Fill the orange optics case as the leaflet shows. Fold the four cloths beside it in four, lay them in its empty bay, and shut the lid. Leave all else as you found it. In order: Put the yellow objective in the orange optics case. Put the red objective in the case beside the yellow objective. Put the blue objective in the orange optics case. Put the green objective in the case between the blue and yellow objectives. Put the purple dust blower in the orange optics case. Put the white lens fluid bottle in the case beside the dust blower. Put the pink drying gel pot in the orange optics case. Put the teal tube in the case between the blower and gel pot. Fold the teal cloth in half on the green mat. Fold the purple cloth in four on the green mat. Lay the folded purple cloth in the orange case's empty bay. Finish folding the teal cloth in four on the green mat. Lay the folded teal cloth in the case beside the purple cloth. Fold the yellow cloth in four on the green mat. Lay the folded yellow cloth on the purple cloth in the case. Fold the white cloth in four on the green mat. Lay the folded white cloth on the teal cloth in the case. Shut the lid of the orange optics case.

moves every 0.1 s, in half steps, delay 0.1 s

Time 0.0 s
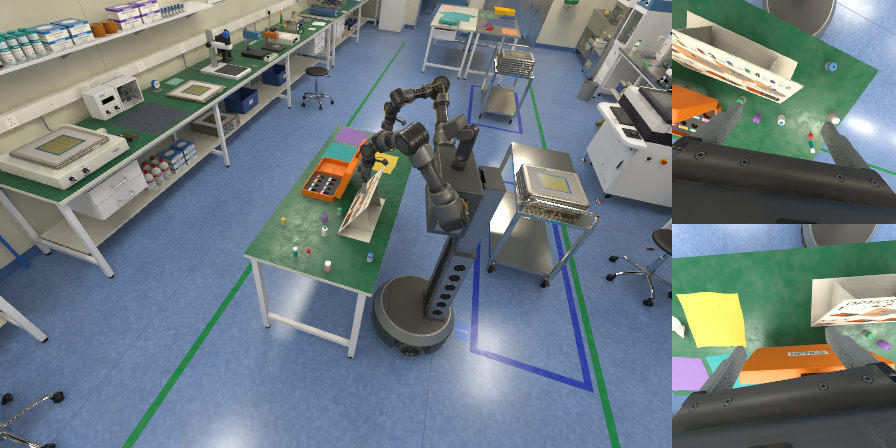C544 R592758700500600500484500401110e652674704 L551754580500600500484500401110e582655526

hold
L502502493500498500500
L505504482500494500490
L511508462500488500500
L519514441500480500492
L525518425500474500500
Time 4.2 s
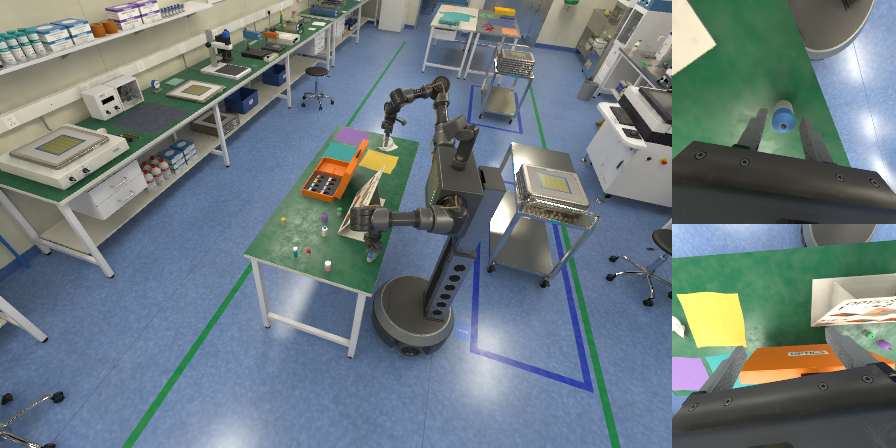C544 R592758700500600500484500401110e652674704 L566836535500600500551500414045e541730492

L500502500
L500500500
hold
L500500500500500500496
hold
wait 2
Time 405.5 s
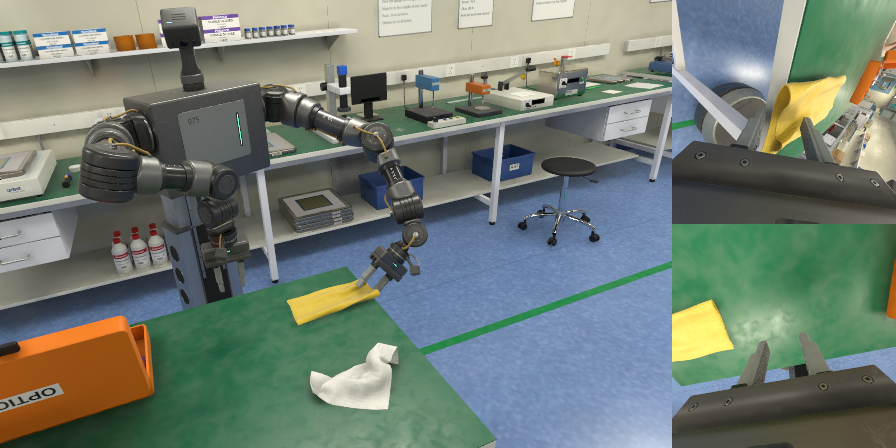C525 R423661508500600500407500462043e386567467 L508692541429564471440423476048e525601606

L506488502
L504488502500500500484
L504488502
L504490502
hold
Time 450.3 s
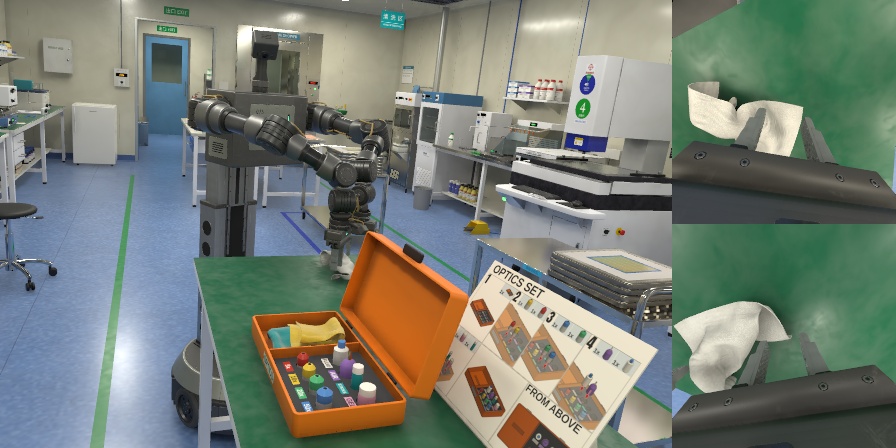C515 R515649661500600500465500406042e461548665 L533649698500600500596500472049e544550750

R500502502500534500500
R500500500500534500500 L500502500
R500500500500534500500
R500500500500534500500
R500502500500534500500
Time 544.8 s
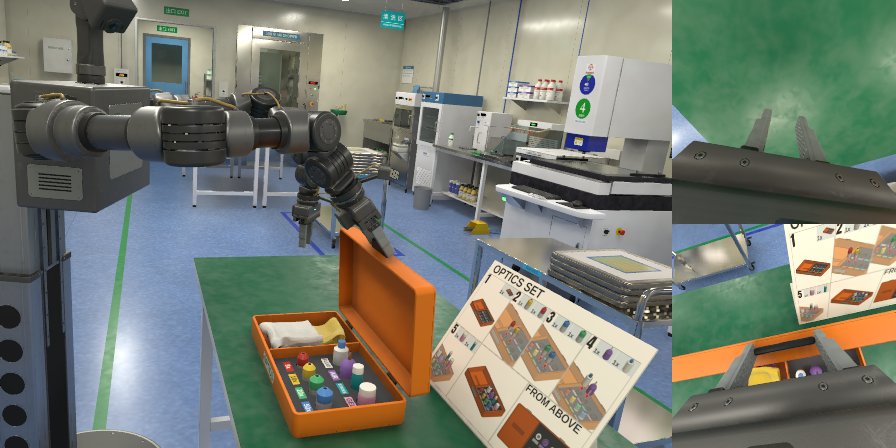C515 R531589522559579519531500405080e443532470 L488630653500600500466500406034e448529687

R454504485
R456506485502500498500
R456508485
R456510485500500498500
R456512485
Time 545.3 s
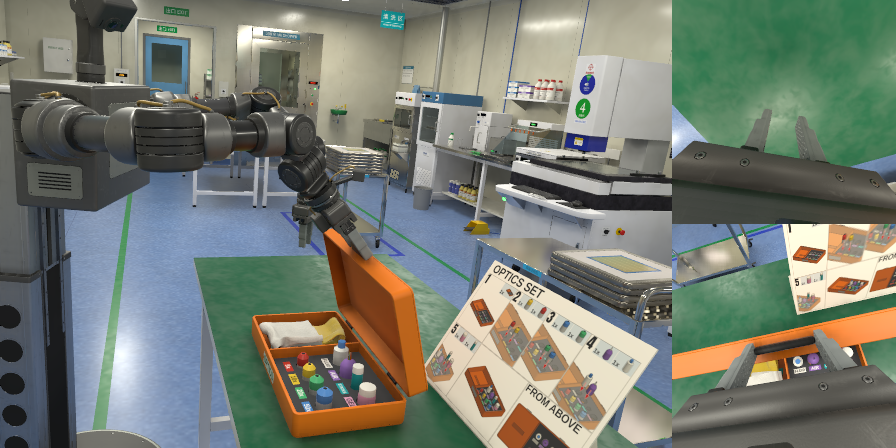C515 R519590518560577519531500405080e436534459 L488630653500600500466500406034e448529687

R458514485502500498500
R458516487
R460518487
R460520487502500498500
R460522487
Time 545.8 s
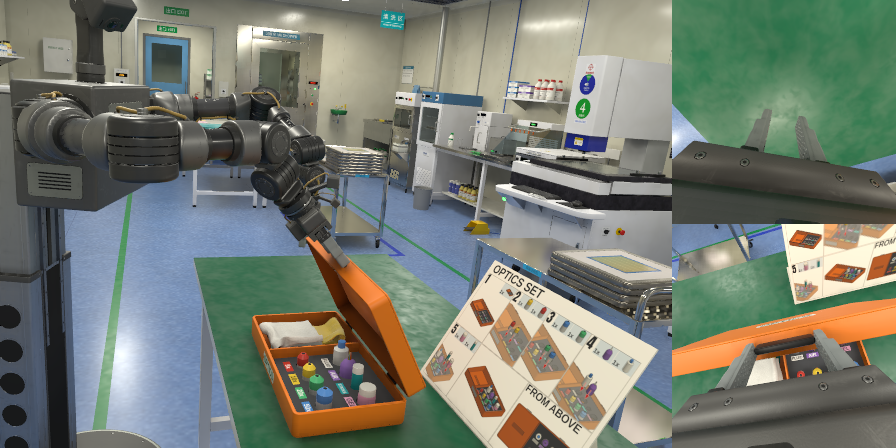C515 R508594515562576520531500405080e429537451 L488629653500600500466500406034e448529687

R462524486
R464526488500500500500
R464526488500500498500
R469526490502500498500
R473526489
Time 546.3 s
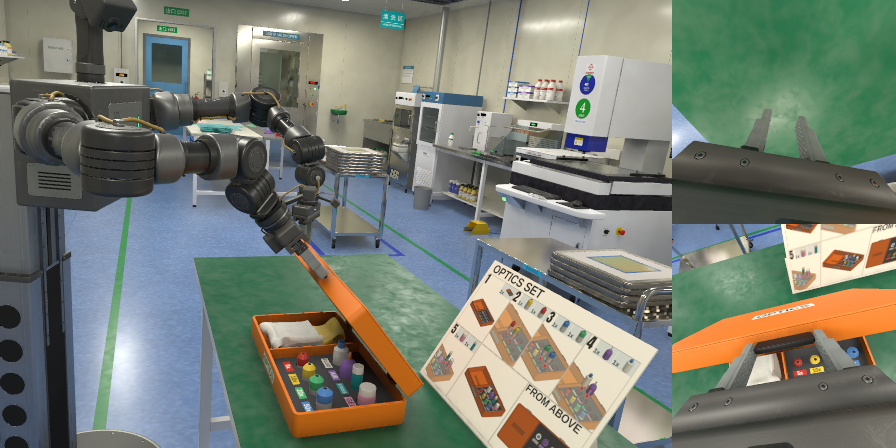C515 R498600512564574520531500405080e422541444 L488630653500600500466500406034e448529687

R479520492500500500500
R487512495
hold
hold
hold
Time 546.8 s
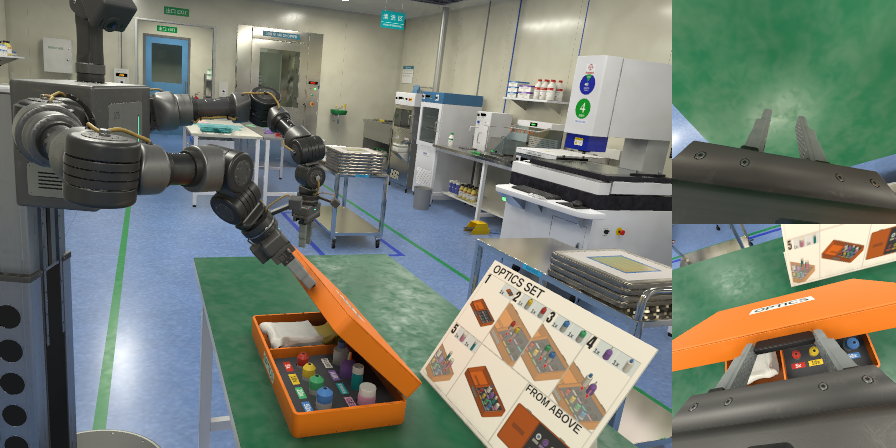C515 R493604510565574521531500405080e418544441 L488629653500600500466500406034e448529687

R498506498
R492510497502500498500e491500493
R485518494e485504490
R481524492
R479528492
R473536491502500498500
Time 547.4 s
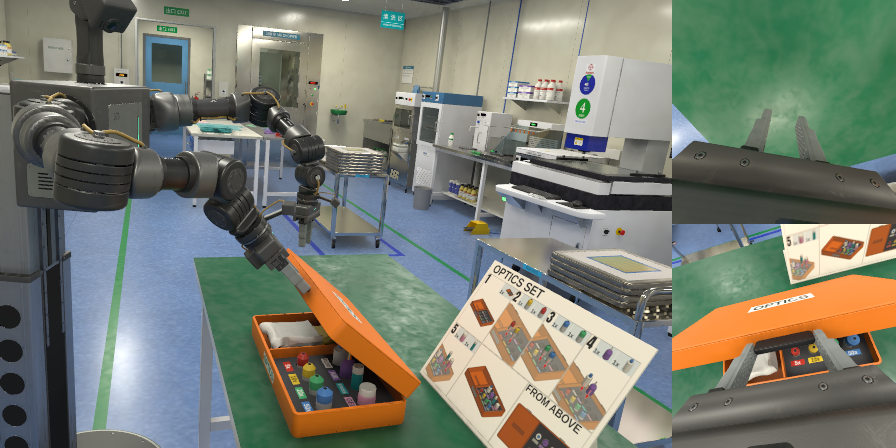C515 R490607509566572521531500405080e416545439 L488629653500600500466500406034e448529687

R475536491
R477538491502500498500
R479538492
R481538492502500498500
R483538492
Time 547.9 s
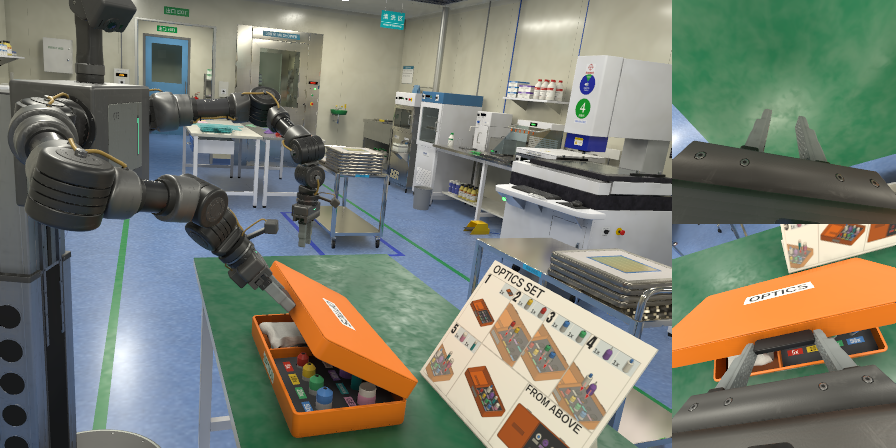C515 R483616507567571522531500405080e409551436 L488629653500600500466500406034e448529687

R483540494500502498500
R485540494500502498500
R485542494502500498500
R487542493
R489542495502500498500
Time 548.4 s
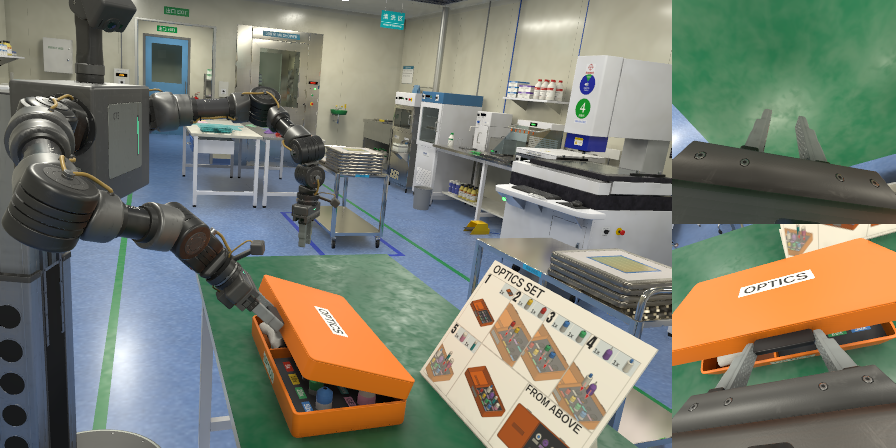C515 R479625506568570522531500405080e403558434 L488629653500600500466500406034e448529687

R491540495
R494536497502500498500
R496532496
R496526496
R498520498500500500500
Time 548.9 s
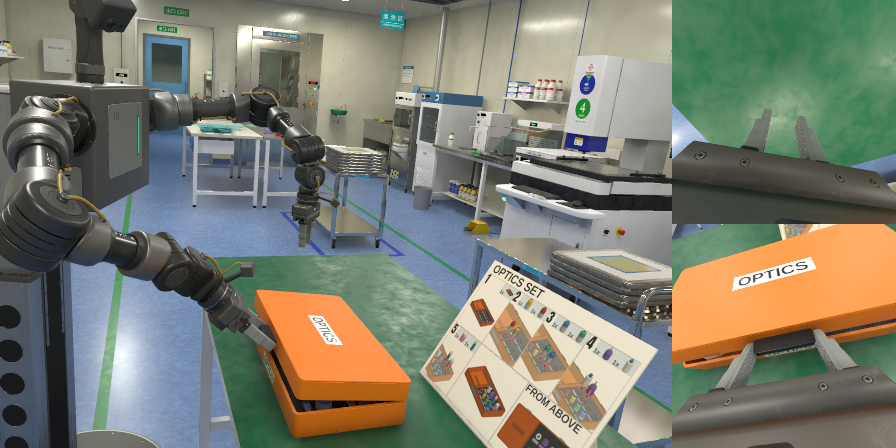C515 R476637505570568523531500405080e400565434 L488629653500600500466500406034e448529687

R498518498
R500514498
R500512498500500500500
R500510500
R500508500
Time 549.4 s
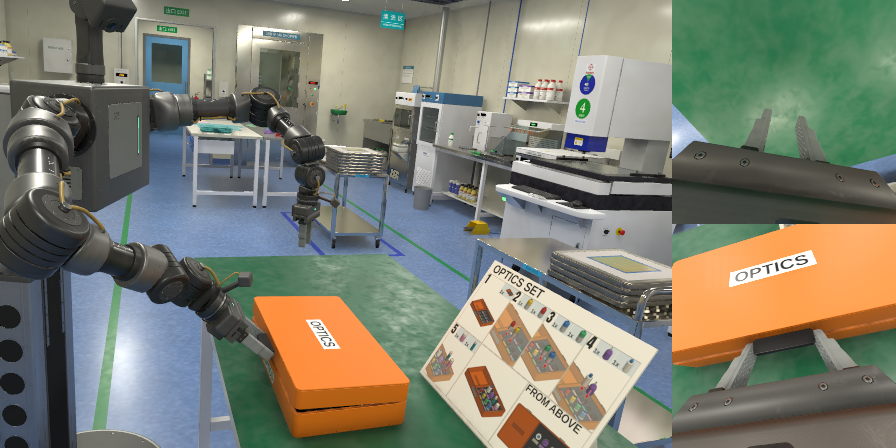C515 R475641504571567523531500405080e399568434 L488629653500600500466500406034e448529687

R500506500500500500500
hold
hold
hold
hold
R500502500
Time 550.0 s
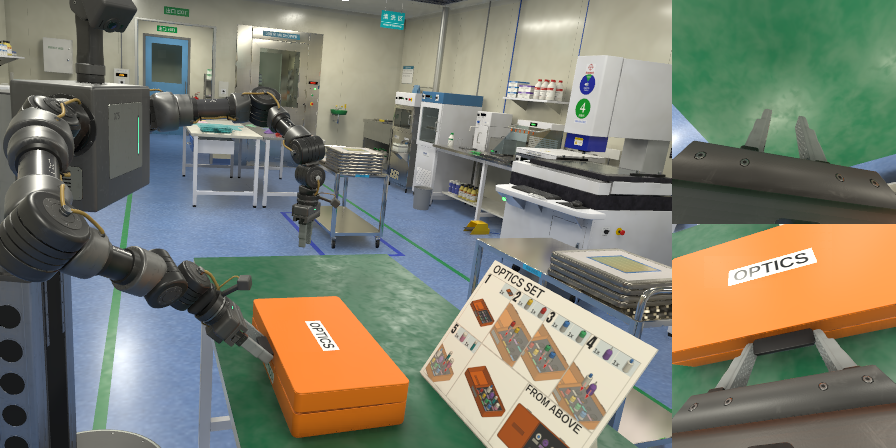C515 R475643504571567523531500405080e399568434 L488629653500600500466500406034e448529687

hold
R502504500
hold
R502502500
R502502500
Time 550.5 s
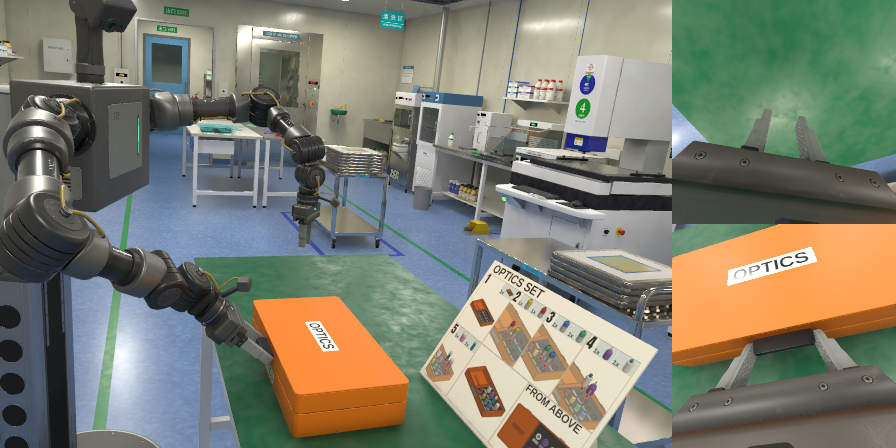C515 R475643504571567523531500405080e399569435 L488629653500600500466500406034e448529687

hold
hold
hold
R502502500500500500525
hold
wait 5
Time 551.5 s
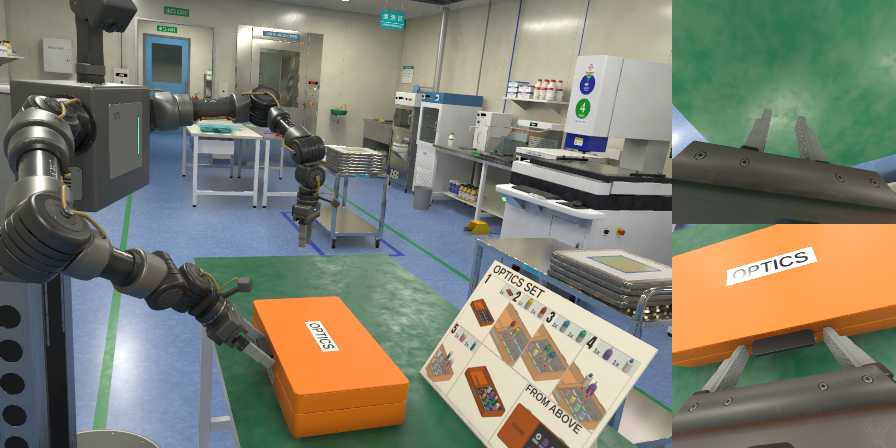C515 R475644504571567523531500405105e399569435 L488629653500600500466500406034e448529687

hold
R492492497
R481482494
R467462490e476472481
R458444489e467460474
R464424488e467450474
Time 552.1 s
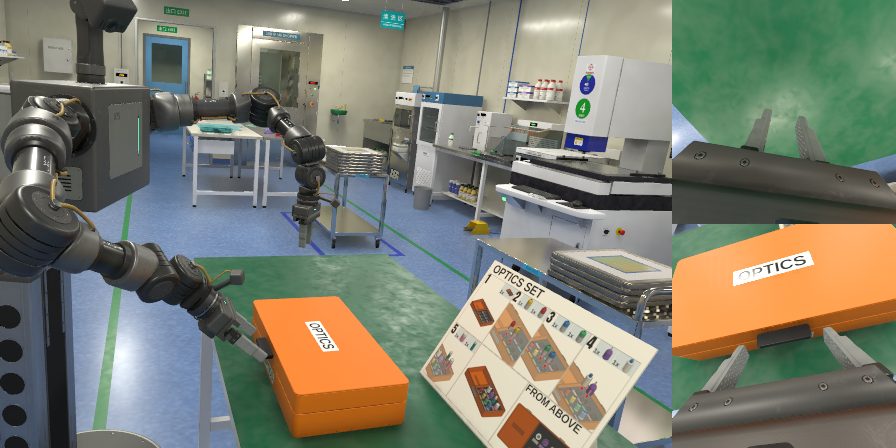C515 R470638503571567523530500405105e396566432 L488630653500600500466500406034e448529687

R475414493e473446477
R485412496e482448484
R492420497e491454491
R494442499
R496464498
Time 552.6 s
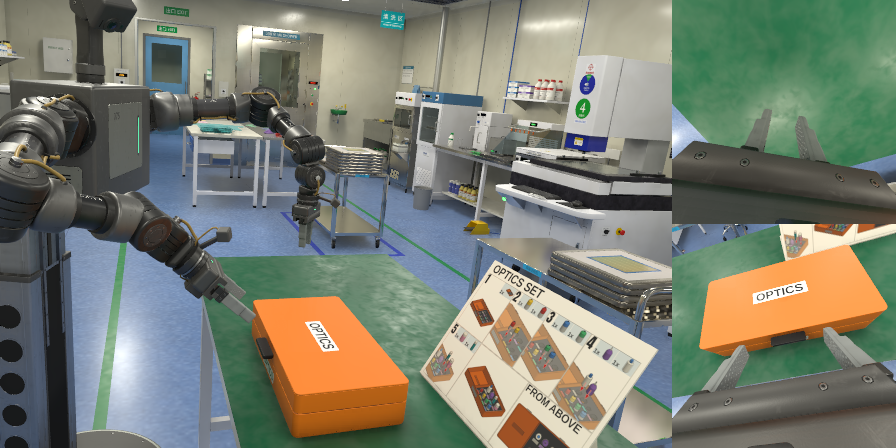C515 R465618501571567523531500405105e389553427 L488630653500600500466500406034e448529687

R500484498
hold
hold
hold
hold
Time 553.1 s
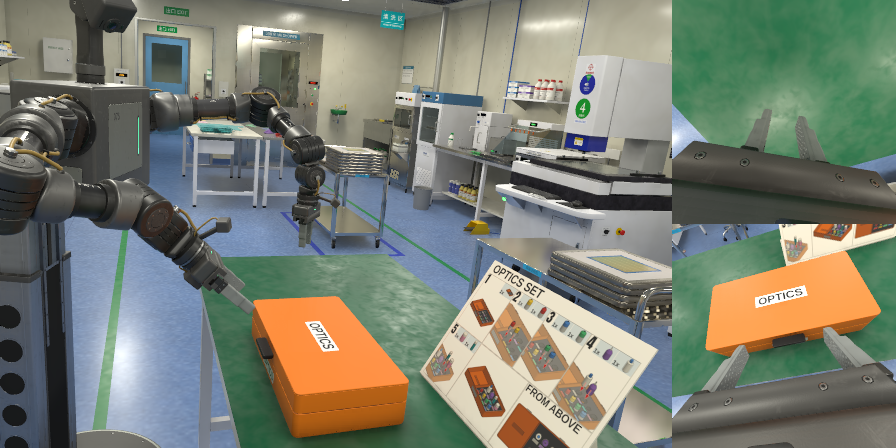C515 R464614501571567523531500405105e389550427 L488629653500600500466500406034e448529687

hold
hold
hold
hold
hold
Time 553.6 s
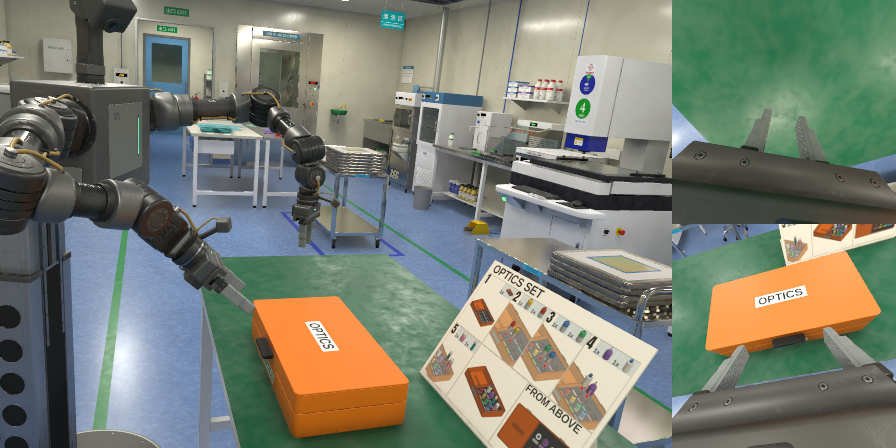C515 R464614501571567523531500405105e389550427 L488629653500600500466500406034e448529687

done
